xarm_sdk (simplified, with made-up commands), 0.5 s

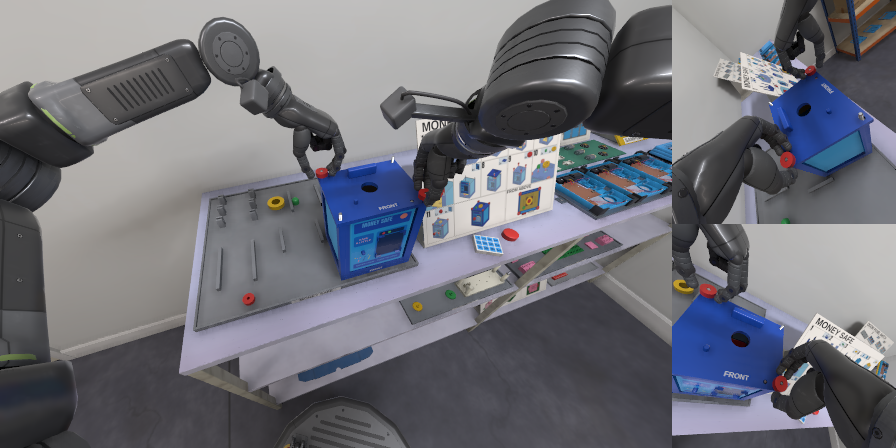R 485 -65 222, 1 -2 -100, 99 15 0, 26, tips 15 26 124, 24 67 125, 6 67 125, -10 40 66, -21 39 59. L 526 131 219, 1 -1 -100, -49 87 -1, 26, tips 15 -26 125, 24 -67 125, 6 -67 125, -10 -40 65, -21 -39 59. Base. Head 12 38. Camera 155 19 471, 67 16 -73, 20 -98 -3
right.set_servo_cartesian([484.7, -65.3, 222.1, 179.7, 1.0, 98.9])
right.set_gripper_position(228)
right.move_thumb(14.8, 26.5, 124.1)
right.move_index(23.9, 67.3, 125.3)
right.move_middle(6.1, 67.3, 125.5)
right.move_ring(-9.7, 40.4, 66.0)
right.move_little(-21.0, 39.4, 59.4)
left.set_servo_cartesian([525.7, 131.5, 218.5, -179.3, 0.2, -150.9])
left.set_gripper_position(231)
left.move_thumb(15.4, -25.9, 124.7)
left.move_index(23.6, -67.2, 125.1)
left.move_middle(5.8, -66.8, 124.7)
left.move_ring(-9.8, -39.9, 65.5)
left.move_little(-21.2, -39.4, 58.8)
base.move(0.0, 0.0, 0.0)
head.move(11.6, 38.0)

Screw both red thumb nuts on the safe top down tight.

right.set_servo_cartesian([486.0, -66.5, 220.8, 179.9, 1.1, 123.2])
right.set_gripper_position(147)
right.move_thumb(14.8, 30.5, 124.1)
right.move_index(23.9, 62.3, 125.3)
right.move_middle(6.1, 62.3, 125.5)
right.move_ring(-9.8, 39.7, 65.4)
right.move_little(-20.7, 39.4, 59.3)
left.set_servo_cartesian([526.3, 129.8, 217.9, -178.7, -0.4, -126.9])
left.set_gripper_position(136)
left.move_thumb(15.4, -31.9, 124.7)
left.move_index(23.6, -62.0, 125.4)
left.move_middle(5.8, -62.8, 125.7)
left.move_ring(-9.8, -40.3, 65.9)
left.move_little(-21.6, -39.5, 59.4)
base.move(-0.1, 0.0, 0.0)
